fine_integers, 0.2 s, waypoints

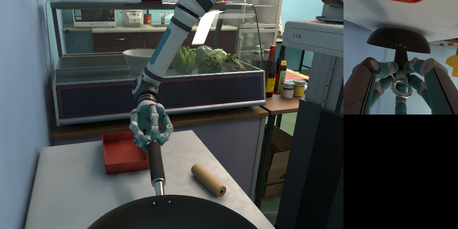R 660 -57 121, 35 90 -26, -60 43 68, 24, tips 0 -20 147, 19 -6 147, 12 16 147, -12 16 147, -20 -6 147. Base. Camera 965 550 480, -47 -79 -38, -86 50 2
65982,-5730,12095,-4347,20294,13226,2407,0,-1992,14686,1939,-598,14693,1159,1638,14664,-1165,1640,14716,-1964,-606,14657,0,0,0

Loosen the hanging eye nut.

65997,-5719,12093,-3710,20598,13654,2381,0,-1949,14635,1928,-586,14695,1159,1622,14667,-1136,1600,14634,-1954,-592,14659,-2,-3,-2
